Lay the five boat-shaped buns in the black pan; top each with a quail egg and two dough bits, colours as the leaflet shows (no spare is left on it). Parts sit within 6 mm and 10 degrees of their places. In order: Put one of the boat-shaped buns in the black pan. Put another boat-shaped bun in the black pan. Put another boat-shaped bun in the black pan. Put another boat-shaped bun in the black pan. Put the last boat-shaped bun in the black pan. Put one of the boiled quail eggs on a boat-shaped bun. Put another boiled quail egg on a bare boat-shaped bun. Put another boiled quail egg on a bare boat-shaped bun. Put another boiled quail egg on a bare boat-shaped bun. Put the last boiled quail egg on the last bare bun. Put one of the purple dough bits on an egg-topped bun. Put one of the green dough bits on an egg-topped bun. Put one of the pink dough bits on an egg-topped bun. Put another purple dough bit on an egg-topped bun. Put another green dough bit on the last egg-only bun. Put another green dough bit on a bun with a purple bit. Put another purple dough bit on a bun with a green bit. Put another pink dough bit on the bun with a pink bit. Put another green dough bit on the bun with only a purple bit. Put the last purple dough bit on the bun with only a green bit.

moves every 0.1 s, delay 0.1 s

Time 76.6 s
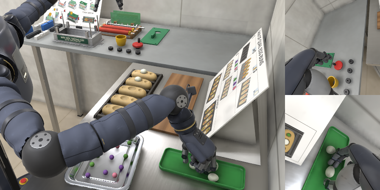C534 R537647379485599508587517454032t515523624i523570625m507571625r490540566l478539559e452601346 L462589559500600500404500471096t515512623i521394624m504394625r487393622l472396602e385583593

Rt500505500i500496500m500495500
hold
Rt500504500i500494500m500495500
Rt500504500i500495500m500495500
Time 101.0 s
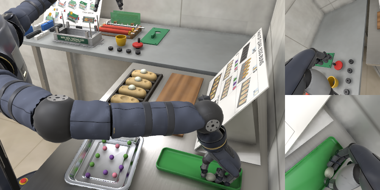C534 R548646368472596505596528492023t515526625i523564626m506565625r490540566l479539560e459585354 L462589559500600500404500471096t515512623i521394624m504394625r487393622l472396602e384583593

R500497500t501507498i500497499m500498499
R500484500t500505499r500500497
R499470501500498499500r500501498l500501498
R494465508499487497500i499496499r500501498e492487494
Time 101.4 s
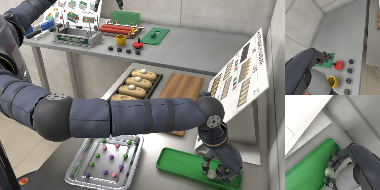C534 R548642368472596505596528492021t515528624i524564626m506565625r490540563l479539557e459584354 L463589559500600500404500471096t515512623i521394624m504394625r487393622l472396602e384583593

R488467516499475495500e487488489
R481479525500470494500
R476491531502469494500
R474498534503469494500t501506499r500501499l500500499
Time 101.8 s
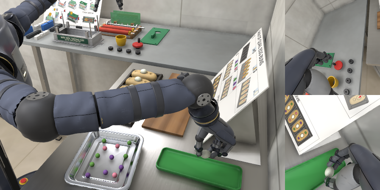C534 R542631377480598495594520527021t515528624i524564626m506565625r490541561l479540555e454580349 L462589559500600500404500471096t515512623i521394624m504394625r487393622l472396602e384583593

R474500534503469494500
R473500534504469494500i499496499r500501498
R473500534505469495500
R473500534505469496500l501501499e496504496
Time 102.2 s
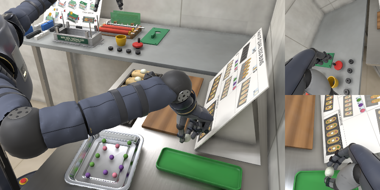C534 R531630392493600493572510568021t515528624i524564626m506565625r490542560l478540554e448584343 L462589559500600500404500471096t515512623i521394624m504394625r487393622l472396602e384583593

R474500534506469496500e499501499
R474501533505469498500
R475501533504469499500
R475500534503469500500
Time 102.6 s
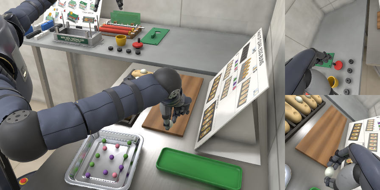C534 R520630407500600498533502594021t515528624i523564626m506565625r490542559l479541554e447585342 L462589559500600500404500471096t515512623i521394624m504394625r487393622l472396602e384583593

R475500535501469501500
R475500534500469501500
R475501534501469501500e518494520
R475500534501469501500e518493522
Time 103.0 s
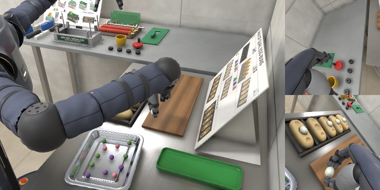C534 R509630422501600500486500599021t515528624i523564626m506565625r490542559l479541554e454585348 L462589559500600500404500471096t515512623i521394624m504394625r487393622l472396602e384583593

R475500534500470500500
R475500534500470500500
R475500534500469501500
R475500534500469501500
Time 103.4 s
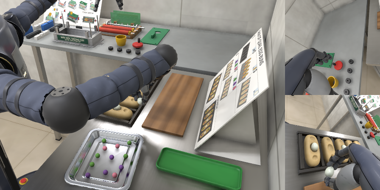C534 R498630437501600500442500582021t515528624i523564626m506565625r490542559l479541554e463583359 L462589559500600500404500471096t515512623i521394624m504394625r487393622l472396602e384583593

R475501534500470500500e519497536
R476502532500471500500e516495536
R478504529500473500500
R484508521500479500500
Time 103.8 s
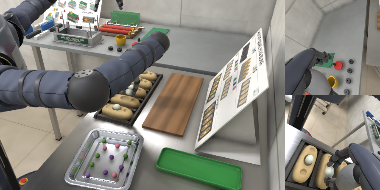C534 R488631452500600500412500548021t515528624i523564626m506565625r490542559l479541554e471582374 L462589559500600500404500471096t515512623i521394624m504394625r487393622l472396602e384582593

R491509512500485501500
R496506505500492501500t501505499
Rr500500501l500499501
hold
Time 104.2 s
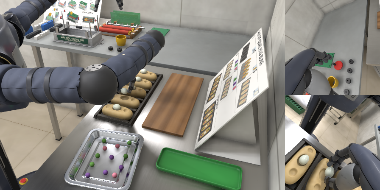C534 R484634457499600500405499530021t515528624i523564626m506565625r490542559l479541554e475583384 L462589559500600500404500471096t515512623i521394624m504394625r487393622l472396602e384583593

hold
R501506499502498503500
R502512499503496506500
R502514499502497506500
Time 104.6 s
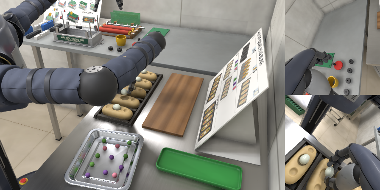C534 R484636457496600502404496528021t515528624i523564626m506565625r490542560l479540555e475584384 L462589559500600500404500471096t515512623i521394624m504394625r487393622l472396602e384583593

R501512499501498504500
R500507500
R500502500e500498501
hold
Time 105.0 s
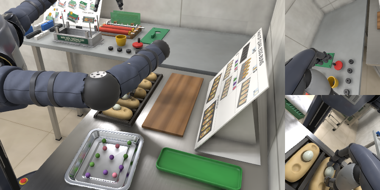C534 R484640457491600503404491525021t515528624i523564626m506565625r490542560l479540555e476589385 L462589559500600500404500471096t515512623i521394624m504394625r487393622l472396602e384583593

hold
Rt501504499i500497499m500499500
Rt500501500i500499500
Rt500499500i500501500m500501500
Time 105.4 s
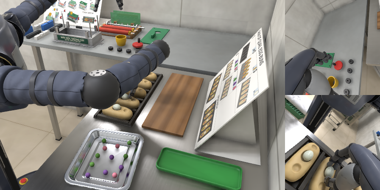C534 R485640457492600503404491525021t515528624i524564626m506565625r490542560l479540555e476588385 L462589559500600500404500471096t515512623i521394624m504394625r487393622l472396602e384583593

Rt500498500i500502500m500502500
Rt500496500i500504500m500504500
Rt500495500i500505500m500505500
Rt500495500i500505500r500500502l500500502
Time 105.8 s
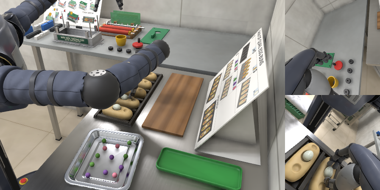C534 R485640457492600503404491525027t515525624i524567626m506568625r490542560l479540555e476588385 L462589559500600500404500471096t515512623i521394624m504394625r487393622l472396602e384583593

Rt500496500r500498503l500500503
Rt500499500r500499504
Rr500499503
R500498500l500500502
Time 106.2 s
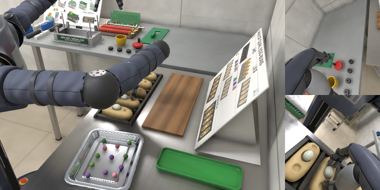C534 R485640457492600503404491525034t515521624i524571626m506571625r490540564l478540557e476588385 L462589559500600500404500471096t515512623i521394624m504394625r487393622l472396602e384583593

R500488500t500501500r500500502
R500477500
R499473500l501499501
R499474500e498487500
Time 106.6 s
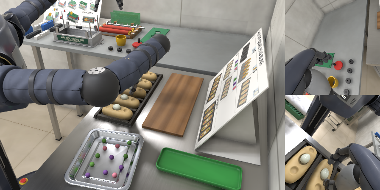C534 R485633457492600503404491525034t515522624i524571626m506571625r490540566l478540559e476586385 L462589559500600500404500471096t515512623i521394624m504394625r487393622l472396602e384583593

R500484500e499490502
hold
hold
hold
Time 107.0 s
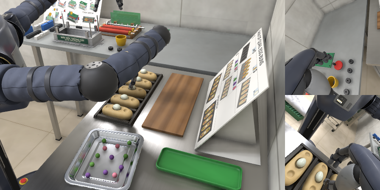C534 R485628457492600503404491525033t515522624i524571626m506571625r490540566l479539560e475582385 L462589559500600500404500471096t515512623i521394624m504394625r487393622l472396602e384583593

R499500499500507499500t500501500i500499500m500499500
R499500499500514498500
R499501499499522498500
R499501500498527498500e490495474
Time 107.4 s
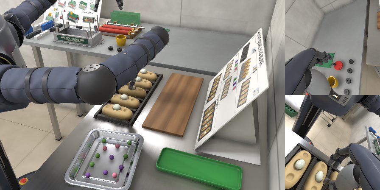C534 R485628457494600504408493539032t515523624i524570626m506570625r490540566l479539560e474582382 L462589559500600500404500471096t515512623i521394624m504394625r487393622l472396602e384583593

R499501500498530497500
R499501500498532497500
R499502500498532498500e486492474
R499502500498532499500
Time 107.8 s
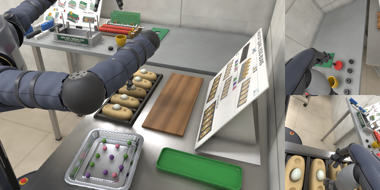C534 R484629457499600502436498577032t515523624i524570626m506570625r490540566l479539560e469581371 L462589559500600500404500471096t515512623i521394624m504394625r487393622l472396602e384583593

R499501500499532499500
R499501500500532500500
R499501500500533500500e486489484
R499502500500532500500
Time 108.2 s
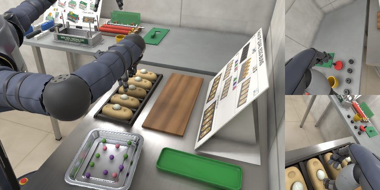C534 R484629457500600500480500598032t515523624i524570626m506570625r490540566l479539560e463577362 L462589559500600500404500471096t515512623i521394624m504394625r487393622l472396602e384583593

R499501500500531500500
R499501500500529500500e490483495
R500501500501523500500
R500501500501516500500
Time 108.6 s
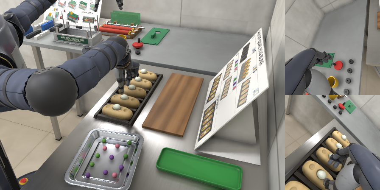C534 R484630457500600500524500597032t515523624i524570626m506570625r490540566l479539560e458571358 L462589559500600500404500471096t515512623i521394624m504394625r487393622l472396602e384583593

R500500500500509500500
hold
hold
hold
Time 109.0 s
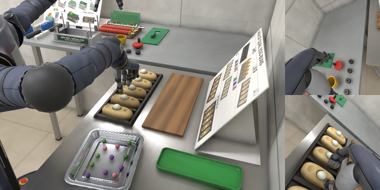C534 R484630457500600500535499594032t515523624i524570626m506570625r490540566l479539560e457568357 L462589559500600500404500471096t515512623i521394624m504394625r487393622l472396602e384583593

R500507499
R500514499499500500500
R499518500
R499519501e504502504
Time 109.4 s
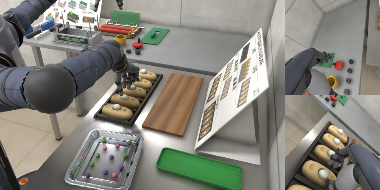C534 R484634457500600500535500594032t515523624i524570626m506570625r490540566l479539560e457569358 L462589559500600500404500471096t515512623i521394624m504394625r487393622l472396602e384583593

R500516500
R500511500500500501500
R499506499
R500502499500500500500
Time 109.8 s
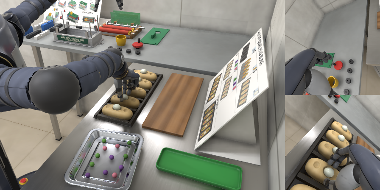C534 R484640457499600499535501594032t515523624i524570626m506570625r490540566l479539560e459570359 L462589559500600500404500471096t515512623i521394624m504394625r487393622l472396602e384582593

R500500500
hold
Rt500504500i500495500m500496500
Rt500505500i500494500
Rt500505500i500494500m500495500
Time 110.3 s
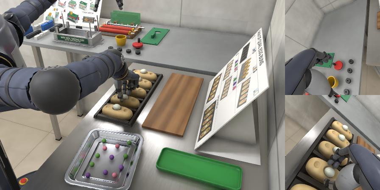C534 R484640457500600499535501594028t515525624i524568626m506568625r490540566l479539560e459571359 L462589559500600500404500471096t515512623i521394624m504394625r487393622l472396602e384583593

Rt500505500i500494500m500495500
Rt500505500i500494500m500495500
Rt500504500i500493500m500495500
Rt500500499m500495500
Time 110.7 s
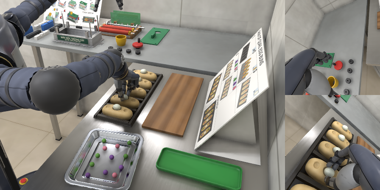C534 R484640457500600500535501594017t515530625i524561626m506563626r490540566l479539560e459571359 L462589559500600500404500471096t515512623i521394624m504394625r487393622l472396602e384582593

Rt500503499i499497499m500499499
Rt501508498i499496498m500498498r500500498l500500498
Rt501509498i499498498r500500497l500500497
hold
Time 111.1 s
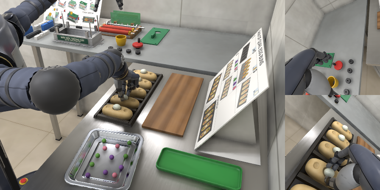C534 R484640457500600499535501594016t515530624i524559626m506562625r490540565l479539559e459571359 L462589559500600500404500471096t515512623i521394624m504394625r487393622l472396602e384583593

R500495500500501500500i499496499r500500497l501500497
R501489501500503500500r500500497
R501487501500506499500l500501498
R500488501500509499500
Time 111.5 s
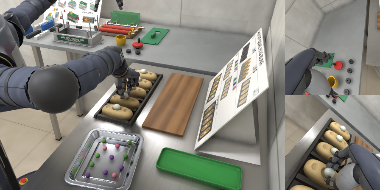C534 R484637457500600500538501592015t515531624i524560626m506562625r491540561l479539555e459570359 L462589559500600500404500471096t515512623i521394624m504394625r487393622l472396602e384582593

R500490501501508500500r499501498l500501499
R500493501501506500500
hold
R500499500
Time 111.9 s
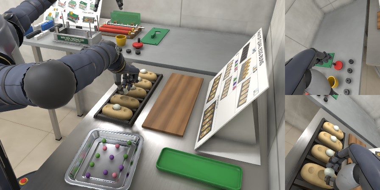C534 R484634457500600500548499588015t515531624i524560626m506562625r490541560l479540554e457567359 L462589559500600500404500471096t515512623i521394624m504394625r487393622l472396602e384582593

hold
hold
R500507500501500503500
R501514499501500506500
R501515498501500506500e503505501
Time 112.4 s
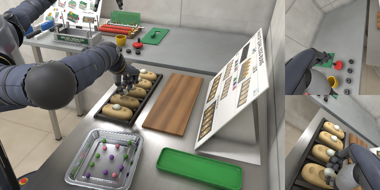C534 R484636457497600501548500588015t515531624i524560626m506562625r490541559l479540554e458568359 L462589559500600500404500471096t515512623i521394624m504394625r487393622l472396602e384582593

R501511499
R500506500
R499502500
hold
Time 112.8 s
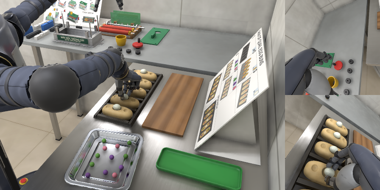C534 R484640457493600502548502588015t515531624i524560626m506562625r490541559l479540554e459570359 L462589559500600500404500471096t515512623i521394624m504394625r487393622l472396602e384582593

hold
Rt500505499i500496499m500498500
Rt500502500i500499500m500499500
Rt500499500i500501500m500501500
Rt500498500i499503500m500502500
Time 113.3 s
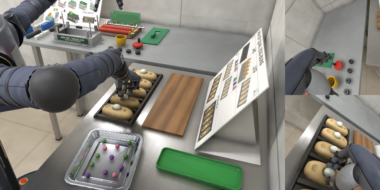C534 R484640457493600502548501588016t515530625i524560626m506563625r490541559l479540554e459570359 L462589559500600500404500471096t515512623i521394624m504394625r487393622l472396602e384582593

Rt500497500i500504500m500504500
Rt500496500i500505500m500505500
Rt500496500i500508500r500500502l500500502
Ri500506499m500503500l500498503
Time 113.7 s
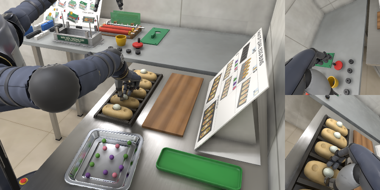C534 R484640457493600502548501588025t515527625i524565626m506567625r490541559l479540554e459570359 L462589559500600500404500471096t515512623i521394624m504394625r487393622l472396602e384582593

hold
Rr500500502l501499503
R500499500r500500502
R500493500r500500502
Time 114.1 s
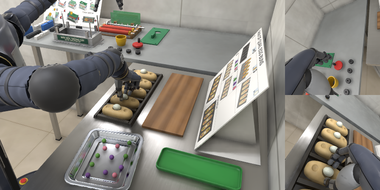C534 R484640457493600502548501588030t515525624i524570625m506569625r490541562l479539558e459570359 L462589559500600500404500471096t515512623i521394624m504394625r487393622l472396602e384582593

R500486500i500499500r500500502l500500501
R500481500r500500502l500500501
R500478500
R500479500
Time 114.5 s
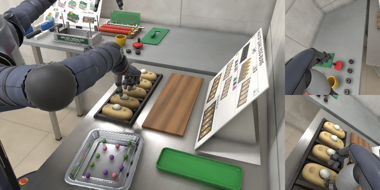C534 R484633457494600502548501588030t515525624i524569625m506569625r490541565l479539559e458568358 L462589559500600500404500471096t515512623i521394624m504394625r487393622l472396602e384582593

R500483500r500499501
R500491500
hold
R500500500
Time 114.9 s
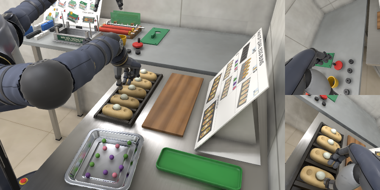C534 R484628457494600502548501588030t515525624i524569625m506569625r490540566l479539559e456567358 L462589559500600500404500471096t515512623i521394624m504394625r487393622l472396602e384582593

hold
Ri500501500
Rt500496501i499506502m500497498
Rt500485502i497517503m499483486
Rt501473501i495527501m499476469
Rt501469498i494529497m500478460
Rt501477496i494519495m501492468
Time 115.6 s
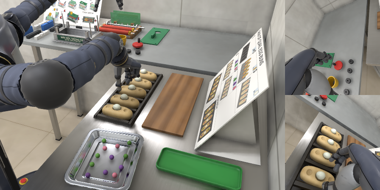C534 R484628457493600502548501588044t515511627i521586628m505553611r490540566l479539559e456567358 L462589559500600500404500471096t515512623i521394624m504394625r487393622l472396602e384582593

Rt500488497m501500481
Rm500500491
Rm500499495
hold
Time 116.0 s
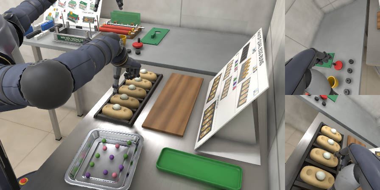C534 R484628457493600502548501588070t515488623i515601625m506545577r490540566l479539559e456567358 L462589559500600500404500471096t515512623i521394624m504394625r487393622l472396602e384582593

R500500498t500509501i500496500
R499500491500498500500t500516501i500489500
R498500482500496500500t500515501e489507483
R498500472500494500500t500512500e484513476
